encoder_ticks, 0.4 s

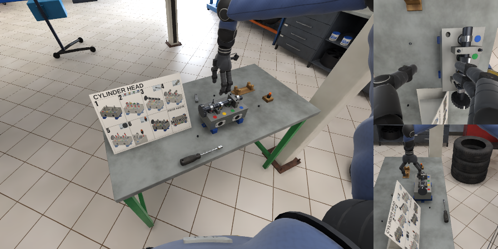R joints 111 41 -121 92 -74 15 -48, 825 -346 998, -3 0 -100, -99 -12 3, 88, tips 0 -56 176, 15 54 178, -15 54 178. Torso joints 727. Base. Head -12 49. Camera 133 -23 1539, 64 -13 -76, -21 -98 0
3309,2519,671,3096,1209,2223,1497,88,0,-56,176,15,54,178,-15,54,178,727,0,0,2048,1912,2605

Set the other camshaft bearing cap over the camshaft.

3221,2412,687,2946,1242,2225,1596,88,0,-56,176,15,55,178,-15,55,178,727,0,0,2048,1912,2605
